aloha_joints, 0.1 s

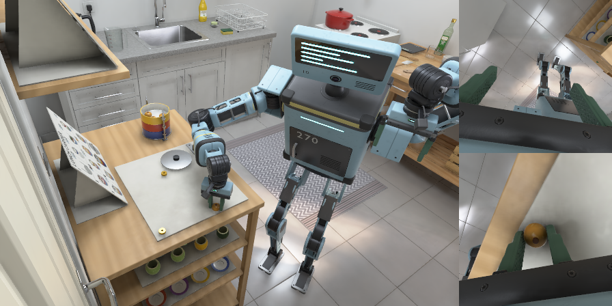R joints 86 44 -68 101 -108 96 34, 499 -238 22, 1 0 -100, 31 -95 0, 33. L joints 18 140 40 105 147 -97 41, 341 266 435, 0 0 -100, 0 -100 0, 110. Torso joints 440. Base. Camera 1240 226 970, -69 -39 -62, -53 84 6
[0.311, 2.451, 0.692, 1.840, 2.561, -1.689, 0.707, 1.00, 1.501, 0.769, -1.192, 1.766, -1.893, 1.670, 0.599, 0.30, 0.440, 0.000, 0.000, 0.000]

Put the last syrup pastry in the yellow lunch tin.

[0.311, 2.451, 0.692, 1.840, 2.561, -1.689, 0.707, 1.00, 1.510, 0.770, -1.187, 1.772, -1.885, 1.681, 0.602, 0.27, 0.440, 0.000, 0.000, 0.000]
